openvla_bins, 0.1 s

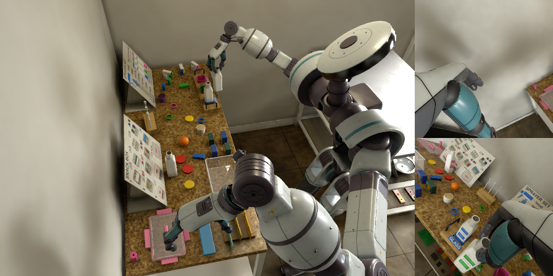R 60 -420 2001, 4 69 72, -86 40 -33, 19, tips 21 36 153, 30 76 155, 6 75 155. L -18 240 823, 3 68 73, 98 -17 12, 119, tips 21 14 152, 30 -130 154, 6 -130 154. Base. Camera 1398, -3 -68 -73

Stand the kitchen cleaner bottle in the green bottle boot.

115 125 132 128 128 128 9 128 128 128 128 128 128 128 128 128 128 128 128 128 128 128 255 128 128 128 128 128 128 128 128 128 128 128 128
